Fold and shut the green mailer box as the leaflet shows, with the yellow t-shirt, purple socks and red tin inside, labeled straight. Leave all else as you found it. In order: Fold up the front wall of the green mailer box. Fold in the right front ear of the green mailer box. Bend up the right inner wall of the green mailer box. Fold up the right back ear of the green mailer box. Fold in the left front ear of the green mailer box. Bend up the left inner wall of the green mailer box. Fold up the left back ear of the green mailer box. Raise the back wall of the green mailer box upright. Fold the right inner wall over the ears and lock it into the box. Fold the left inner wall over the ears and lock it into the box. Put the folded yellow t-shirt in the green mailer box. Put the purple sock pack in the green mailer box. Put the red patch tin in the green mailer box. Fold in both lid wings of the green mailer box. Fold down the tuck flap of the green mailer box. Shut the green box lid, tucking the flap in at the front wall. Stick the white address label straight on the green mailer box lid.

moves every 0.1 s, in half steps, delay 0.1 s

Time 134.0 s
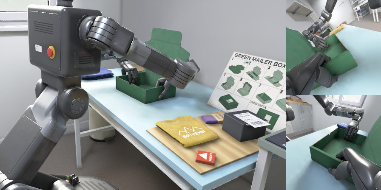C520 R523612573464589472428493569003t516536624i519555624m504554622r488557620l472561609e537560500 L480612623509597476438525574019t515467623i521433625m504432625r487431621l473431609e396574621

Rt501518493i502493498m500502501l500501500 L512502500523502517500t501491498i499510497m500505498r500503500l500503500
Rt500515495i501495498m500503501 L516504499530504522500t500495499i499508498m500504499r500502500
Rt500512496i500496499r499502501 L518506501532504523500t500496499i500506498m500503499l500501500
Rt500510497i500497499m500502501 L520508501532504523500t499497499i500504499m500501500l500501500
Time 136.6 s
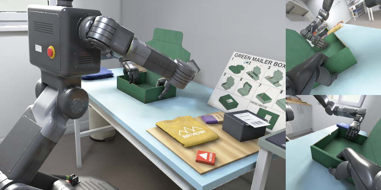C520 R523612573464589473429492570003t516537624i516556624m504555623r488557620l472562609e537561499 L482612626508597477442524578004t515463622i521444624m504443623r488441620l473438609e401572622

Lm500502499r500501500
hold
Rt503531484i504484493 L504496499496498499500t502476490i498511495m500501500
Rt502528487i504486495m500497499 L510496500497500509500t501480492i498510496l501502500
Rt502525489i502487495m500498499r500500501 L519494503499502520500t501483493i499508496m500499500
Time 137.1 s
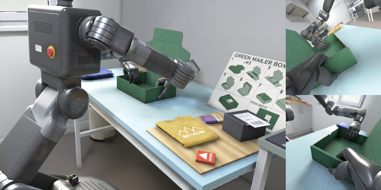C520 R523612573464589473429492570003t517537624i521556625m504555623r488556620l473562609e537561499 L483612627505597477442522579004t515462622i520443624m504442624r488442620l473439609e403571622

Rt501523490i499487495r500501501 L523494502500504524500t500485494l500501500
Rt501522491i499488495m501499499 L523494502498506527500t500486495i500507497
Rt501521492 L518494499495504529500t500487495m500501499r500500501l499500500
Rt500520492i500488496m500499500 L514496496489504532500t500487496i500506498m500501500l499499500
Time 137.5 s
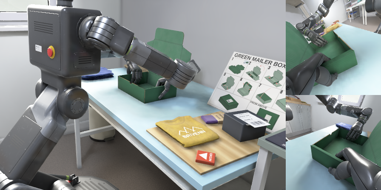C520 R523612573463589474430492571004t517537624i521557625m504555623r488556620l473563609e537561499 L485612628485596476442511581006t515463623i520444624m504442623r488442620l473440609e416564622

Rt500519492i500489496 L509502494486504529500t500485495i500507498m500503500
L503506493486502525500m500502500r500501500
L499512492489500520500t501481494m500502500
Rt500518493 L494516491491500518500t502480493i500504499
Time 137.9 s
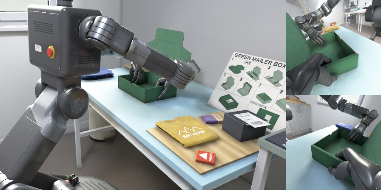C520 R523612573463589474430492571004t517538624i521558625m504556624r488556620l473563609e537561499 L485611628471591471443508582006t514467624i521446623m504444623r488442621l472439609e430555618

L491516491490498516500t503479493i500505499r500501500
hold
Li499505498
L486514488r500501500
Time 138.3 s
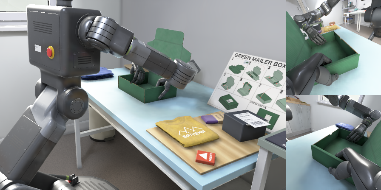C520 R523612573463589474430492571004t517538624i521558625m504556624r488556620l473563609e537561499 L486611628469591472444507583005t517466624i521446624m504445623r488443621l472439609e436551616

hold
hold
R497512492497508505500t501512495i499492497 L488508490491496506500t500486495i500504498
R499506494503516504500t500504499i500498499m500499500r500501500e506502465 L491500491493496497500t500496499i500501500
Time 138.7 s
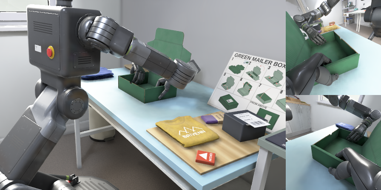C520 R523612573463590475431492572004t517537624i521557625m504556624r488556620l473563609e537561498 L486612628470591472444507583006t517466624i520446624m504445623r488444621l472439609e433553618

R499500496508522501500t500499500i500501500m500501500l500501500 L493492493494498491500t500501500i500499500m500499500r500499500l500499500
R500492498512526498500i500502500m500502500r500502500l500502500 L499482496498498486500t500501500i500499500m500498500r500498500l500498500
R500486498514524498500t499500499i500503500m500503500r500502500l500503500 L502476498501498482500t500502500i500498500m500497500r500497500l500497500
R496484499513516494500t499500499i500503500m500503500r500503500l500503500 L497480496505498483500t500501500i500497500m500497500r500496500l500497500e456514515
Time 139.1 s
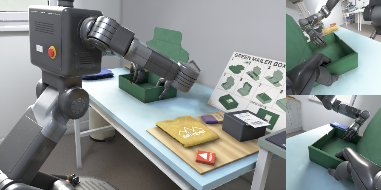C520 R524611573463592488443487581009t517534624i521559625m504557624r488558620l472564609e539561487 L487609628481594473445512583011t516470625i520445624m504443623r488442621l472437609e422560622

R494484499512508486500t499495499i500507500m500507500r500507501l500506500 L495484497509496482500t500504500i500492501m500493501r500492500l500494500
R492480499513504482500t499488500i500511500m500512501r500511501l500511500 L493482497511496480500t500510499i500486501m500487501r500490500l500489500
R493462497515504477500t498483500i500513500m500515501r500511501l501512500 L493464497513496478500t499513499i500485501m500486502r500489501l500488500
R493432495517504477500t499489500r499510501l500508500 L493434495515496477500t499509499i500489500m500490501r500490501
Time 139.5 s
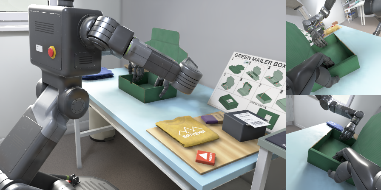C520 R523606574475597499445486582032t516523624i521570625m504569625r488569621l473575609e540558480 L487604628495598481445513582033t516479624i520431625m504430625r488431621l472426609e410564625

R493408495517504477500 L493410495515496477500t499503500m500495501
R495400497515504477500r500504500l500500501 L493400497514496475500i501497500r500496500
R500414490513508480500r500502500l500499500 L488414502511492480500m500499500
R511454470509520491500l500499500 L478452514501480494500
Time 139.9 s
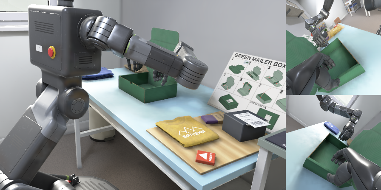C520 R523587573491599511446486583042t515518624i521575625m504575625r488575622l473578609e543550472 L486585628512599492444514582042t515482624i521425625m504425625r488424622l472423609e401563628

R523486454506530499500e494472426 L469484523490470504500
R530498447504536501500e489468419 L468494525487466506500
R530498447504536501500 L466494526487466506500
R528498447504534501500 L466494528487466508500
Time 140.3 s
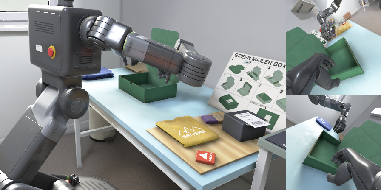C520 R529585563495598517468483593042t515518624i521575625m504575625r487576622l472577609e541544456 L479583633511599487426517565042t515482624i521425625m504425625r488424622l472423609e391564629

R528498447504534501500 L464494528487466508500
R530498447504536501500 L466494528487464506500e452496506
R528498449504536501500 L466496528487466506500
R528498449504536499500 L466494528487466506500
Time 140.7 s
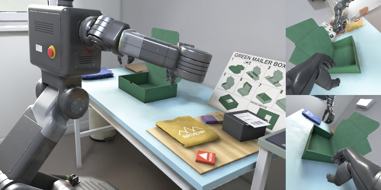C520 R536585552499598521493479598042t515518624i521575625m504575625r487576622l472577609e536535441 L472582639510597480411518542042t515482624i521425625m504425625r488424622l472423609e381563630

R528496449506534499500 L466494528487466506500
R528498447504534501500 L464494526489466508500
R523498456504530501500 L464494526489466508500
R513498478502516500500 L466494528487466506500
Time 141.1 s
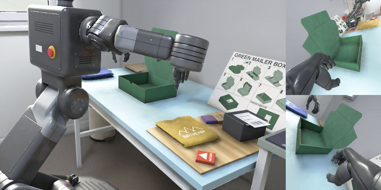C520 R542584542504597524517476596042t515518624i521575625m504575625r487576622l472577609e530525431 L465580644511596474403516517042t515482624i521425625m504425625r488424622l472423609e372562629

R503500493 L466496528487466506500
L468494527487466506500
L466494528487466508500
L466494528489466508500
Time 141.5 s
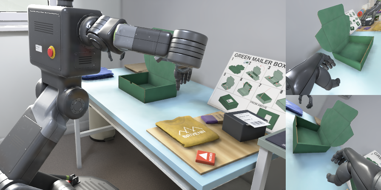C520 R543585541505597524519476595042t515518624i521575625m504575625r487576622l472577609e530524431 L458579650514594467401511490042t515482624i521425625m504425625r488424622l472423609e363560628

R500498500 L466496528489466506500
L466494528487466506500
L466494526487466508500
L466494526487466508500
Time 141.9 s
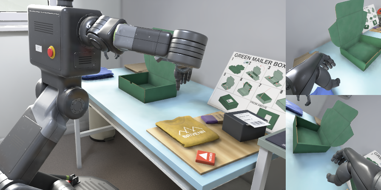C520 R543585541505597524519476595042t515518624i521575625m504575625r487576622l472577609e530524431 L452578655518591464405505468042t515482624i521425625m504425625r488424622l472423609e358558627

L471496523489470506500
L484496513
hold
hold
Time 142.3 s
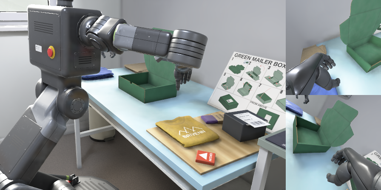C520 R543585541505597524519476595042t515518624i521575625m504575625r487576622l472577609e530524431 L447578658521590461412500452042t515482624i521425625m504425625r488424622l472423609e352556626

hold
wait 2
R498500502 L500498498
hold
hold
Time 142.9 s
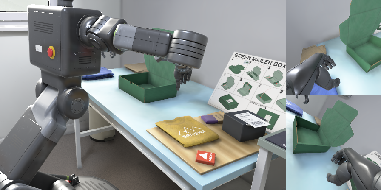C520 R543585541505597524518476595042t515518624i521575625m504575625r487576622l472577609e530525431 L447578658521590461412500453042t515482624i521425625m504425625r488424622l472423609e352556626

hold
Rt500500501i500502501
Rt500490502i500514500m500507501r500502500l500501500
Rt499472499i500528496m500521499r500514500l499508499
Rt499459490i500543486m500539492r500529497l499519496
Rt500458482i500539483m500544485r500545486l496537484
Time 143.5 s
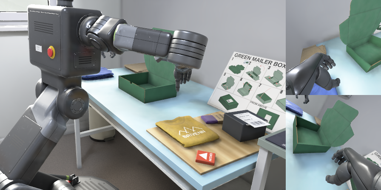C520 R543585541505597524518476595077t514500625i521595624m504589625r487584622l472582609e530525431 L447578658521590461412500453042t515482624i521425625m504425625r488424622l472423609e352556626

Rt500472484r500536487l497536479
Rt501486489i500512492l500523483
Rm500507495r500511493l501510490
Rl500505494
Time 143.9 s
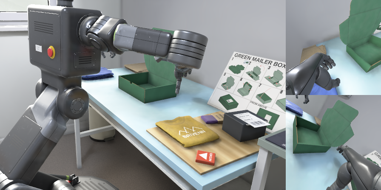C520 R543585541505597524518476595096t515464608i521629608m504627611r487625609l470621588e530525431 L447578658521590461412500453042t515482624i521425625m504425625r488424622l472423609e352556626

B498502499
Rl500502498 B491510494
B482521487
B476528483
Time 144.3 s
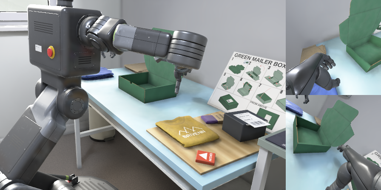C520 R541586540504597524520476595096t515464606i521630607m504630608r487630605l469624584e523525429 L447578658520590461411499454042t515482624i521425625m504425625r488424622l472423609e348556628

L486498500 B477527485
B485517491
hold
hold
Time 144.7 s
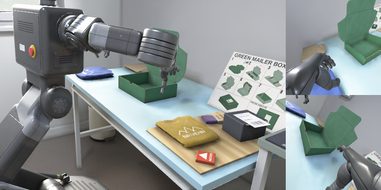C520 R525583536507597524523475594096t515464606i521630607m504630608r487631605l469625583e510525427 L436577658520590460410501457042t515482624i521425625m504425625r488424622l472423609e341556630

hold
hold
hold
hold
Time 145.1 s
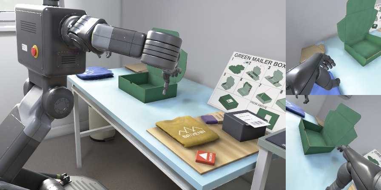C520 R529585536506597524523476594096t515464606i521630607m504630608r487631605l469625583e511525427 L439578657519590460410500457042t515482624i521425625m504425625r488424622l472423609e342556630

hold
hold
hold
hold
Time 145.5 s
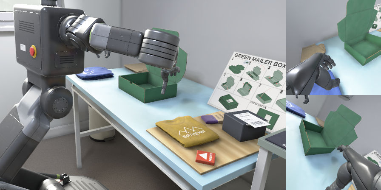C520 R528585536506597524523476594096t515464606i521630607m504630608r487631605l469625583e510525427 L438578657519590460410500457042t515482624i521425625m504425625r488424622l472423609e342556630

R511502466498516500500
R519504432498530502500
R521504418498536502500
R522506420498536502500
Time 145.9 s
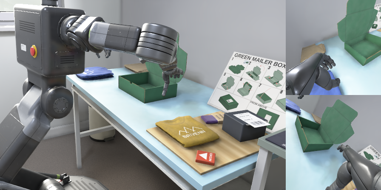C520 R531585527508597522536477590096t515464606i521630607m504630608r487631605l469625583e504515421 L439578657519590460410500457042t515482624i521425625m504425625r488424622l472423609e342556630

R524506421498536502500
R525506419496538503500
R525506419496538503500
R525506419496538503500
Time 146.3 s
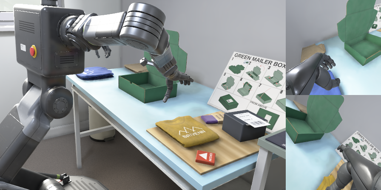C520 R537587509512598517560479578096t515464606i521630607m504630608r487631605l469625583e495508415 L438578657519590460410500457042t515482624i521425625m504425625r488424622l472423609e342556630

R525508419496538503500
R526508421496536503500
R526506421496536501500
R522506426498534500500
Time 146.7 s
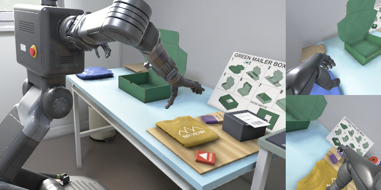C520 R541589494514598512577481561096t515464606i521630607m504630608r487631605l469625583e489505412 L438578657519590460410500457042t515482624i521425625m504425625r488424622l472423609e342556630

R515504453498522500500
hold
hold
hold
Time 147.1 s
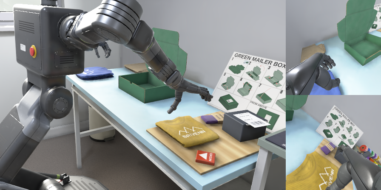C520 R545589483516598509586482548096t515464606i521630607m504630608r487631605l469625583e484504409 L438578657519590460410500457042t515482624i521425625m504425625r488424622l472423609e342556630

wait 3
R500498502
hold
hold
R503538504494496511500
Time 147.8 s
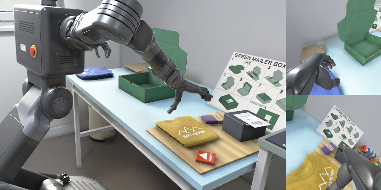C520 R545589484516598509586482548096t515464606i521630607m504630608r487631605l469625583e484504410 L438578657519590460410500457042t515482624i521425625m504425625r488424622l472423609e342556630

R503576506487494522500
R505598505487496522500
R505592503490498516500
R500564502495498509500
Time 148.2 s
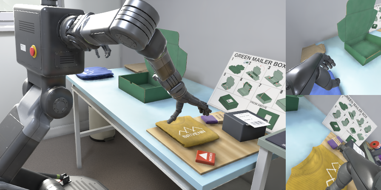C520 R545608484501600501586499552096t515464606i521630607m504630608r487631605l469625583e497511416 L439578657519590460410500457042t515482624i521425625m504425625r488424622l472423609e342556630

R498534500
R500516500
R500514500
R500508502
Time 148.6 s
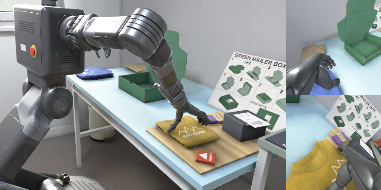C520 R545613484500600500585500552096t515464606i521630607m504630608r487631605l469625583e499514417 L438578657519590460410500457042t515482624i521425625m504425625r488424622l472423609e342556630

hold
hold
Rt500503503i500497503m500497503r500497503l501498503
R500498500t500508508i500491508m500491508r500491507l502494507
R500496500t500512510i500488510m500488510r500488510l502491510
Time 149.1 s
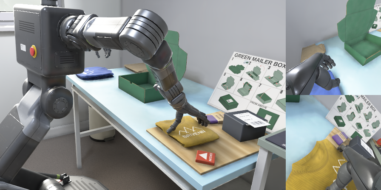C520 R545614484500600500585500552096t515466609i521627609m504628611r487627608l470623586e499514417 L438578657519590460410500457042t515482624i521425625m504425625r488424622l472423609e342556630

R500496500t500511508i500487509m500487509r500487509l502490510
R498498500t500510506i500486509m500487509r500488508l501489509
R498500498t500508505i500493505m500494504r500494504l500495504
R498502498t500507504i500493504m500493504r500495503l500496503
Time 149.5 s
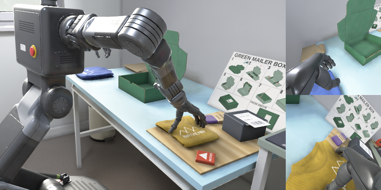C520 R545612484501600501585499552096t515475616i521617619m504618620r488614618l472610598e499513417 L438578657519590460410500457042t515482624i521425625m504425625r488424622l472423609e342556630

R498502498t500506503i500493503m500493503
Rt500508504i500494503
R500502498t500511504i500488505m500492502r500493503l500495504
Rt501522506i500481507m500488503r500492503l500494504
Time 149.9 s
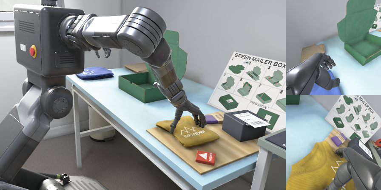C520 R545611484501600501585499552096t515480619i521612621m504614622r488611619l472608600e498513417 L438578657519590460410500457042t515482624i521425625m504425625r488424622l472423609e342556630

R498502498t501530506i500476507m501484504r500491502l500493504
Rt501521504i500483505m500490503
Rt500511502m500493502r500494500l500496502
Rt500501501i500493501m500496501r500494500l500496502
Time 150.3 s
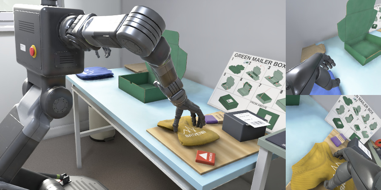C520 R545610485501600501585499552086t515500624i521599626m504603625r488603621l472601604e498512416 L438578657519590460410500457042t515482624i521425625m504425625r488424622l472423609e342556630

Rt500496500i500495501r500495500
Rt500503502i500489499m500490500r500492500l501494503
Rt500502502i500490500m500491500r500490500l501492504
R497508496t500502501i500492500
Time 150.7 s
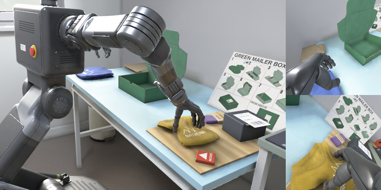C520 R545610485501600501585499552086t515495625i521594626m504597625r488592621l473594607e498512416 L438578657519590460410500457042t515482624i521425625m504425625r488424622l472423609e342556630

Rt503510500i500493500m500491500r500491500l499496501
Rt503513501i501485500m500487500r499488501l496494502
Rt503528503i502489502m499492503r497491502l498486503
Rt504533501i502492502m499493503r498492502l498486503
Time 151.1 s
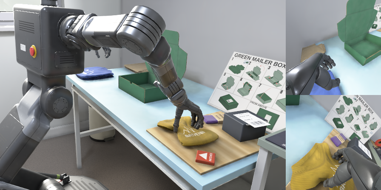C520 R545610484501600501585499552074t516499625i521587626m504589625r487581622l470587610e498512416 L438578657519590460410500457042t515482624i521425625m504425625r488424622l472423609e342556630

Rt504531499i501492501m499492502r500491501l499486502
Rt503522499i500488500m500489500r501490500l500491500
Rt502518498i499488500m500488500r501489499
Rt502516498i499488500m500489500r501489499l501497499
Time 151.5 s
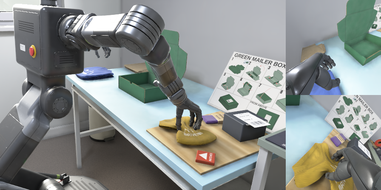C520 R545610484501600500585499552050t519519627i523582627m503585628r486572624l469570612e498512416 L438578657519590460410500457042t515482624i521425625m504425625r488424622l472423609e342556630

Ri500489500m500489500r501489498l501496499
Ri500488500m500489500r501490498l502495499
Ri500488499m500489499l502495499
Ri499487499m501489499l502496499
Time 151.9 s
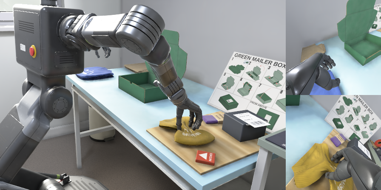C520 R545609484501600501585499552042t519519627i522576628m503577628r487563623l471564611e498512416 L438578657519590460410500457042t515482624i521425625m504425625r488424622l472423609e342556630

Ri499486498m501488498l501497499
Ri499487498m501489498
Ri500488498m500489499l500499499
R500506498m500490498
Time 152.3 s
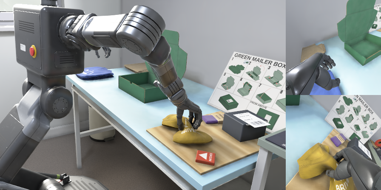C520 R545610484501600501585499552023t521527626i521565627m504566626r487560622l472561609e498512416 L438578657519590460410500457042t515482624i521425625m504425625r488424622l472423609e342556630

R498500498m500493499
R500488500
R500472500
R500446500503500495500e471476484
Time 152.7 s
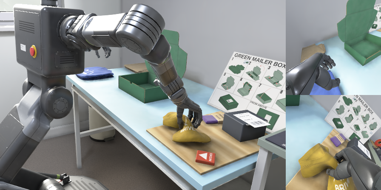C520 R545607484500600500585500552013t521531626i521560626m504559626r487559621l472561609e497510416 L439578657519590460410500457042t515482624i521425625m504425625r488424622l472423609e342556630

R498418498508500487500
R496402499511500482500
R496400499513500480500
R498430500510500484500
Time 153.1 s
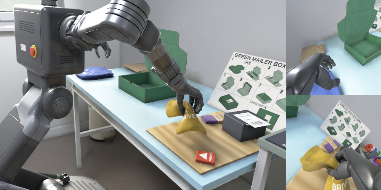C520 R544589484512599508585486552013t521531626i521560626m504559626r487559621l472561609e485502410 L438578657519590460410500457042t515482624i521425625m504425625r488424622l472423609e342555630

R500468500
hold
R502502502
hold
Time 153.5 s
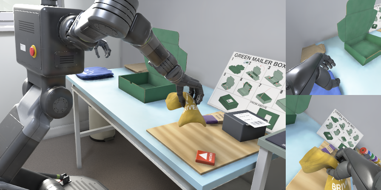C520 R545585484515598509584482551013t521532626i521560626m504559626r487559621l472561609e482501409 L438578657519590460410500457042t515482624i521425625m504425625r488424622l472423609e342556630

hold
hold
hold
hold
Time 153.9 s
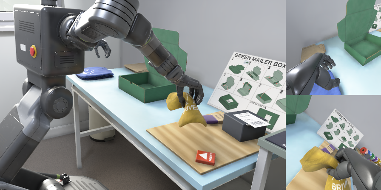C520 R545585484515598509584482551013t521532626i521560626m504559626r487559621l472561609e482501409 L438578657519590460410500457042t515482624i521425625m504425625r488424622l472423609e342555630

hold
hold
hold
hold
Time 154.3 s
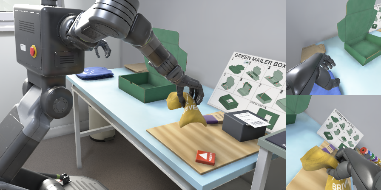C520 R545585484515598509584482551013t521532626i521560626m504559626r487559621l472561609e482501409 L438578657519590460410500457042t515482624i521425625m504425625r488424622l472423609e342555630

hold
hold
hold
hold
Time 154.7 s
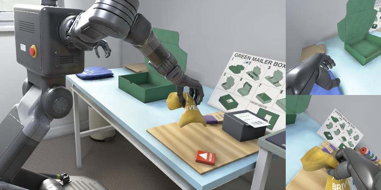C520 R545585484515598509584482551013t521532626i521560626m504559626r487559621l472561609e482501409 L438578657519590460410500457042t515482624i521425625m504425625r488424622l472423609e342555630

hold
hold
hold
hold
